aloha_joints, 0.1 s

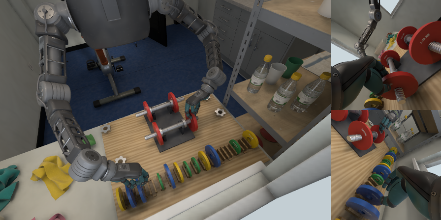R joints 51 17 -45 53 77 -63 -88, 678 -102 144, 34 3 -94, -8 100 0, 24, tips 15 27 124, 23 67 126, 6 66 125, -10 40 66. L joints -4 53 -16 108 96 -49 -86, 445 237 133, 35 -22 -91, -8 96 -26, 10, tips 13 -33 124, 24 -57 125, 6 -59 126, -11 -43 56. Torso joints 488. Base. Camera 888 -11 788, -62 16 -77, 32 94 -7
[-0.075, 0.925, -0.271, 1.890, 1.668, -0.861, -1.493, 0.10, 0.013, -0.033, 0.124, 0.024, -0.057, 0.125, 0.006, -0.059, 0.126, -0.011, -0.043, 0.056, 0.897, 0.291, -0.784, 0.926, 1.340, -1.105, -1.542, 0.25, 0.015, 0.027, 0.124, 0.023, 0.067, 0.126, 0.006, 0.066, 0.125, -0.010, 0.040, 0.066, 0.488, 0.000, 0.000, 0.000]

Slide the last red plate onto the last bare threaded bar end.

[-0.027, 0.885, -0.339, 1.910, 1.580, -0.839, -1.416, 0.00, 0.013, -0.036, 0.123, 0.024, -0.056, 0.125, 0.006, -0.058, 0.125, -0.011, -0.043, 0.056, 0.897, 0.292, -0.784, 0.926, 1.341, -1.106, -1.543, 0.25, 0.015, 0.027, 0.124, 0.023, 0.067, 0.126, 0.006, 0.066, 0.125, -0.010, 0.040, 0.066, 0.488, 0.000, 0.000, 0.000]
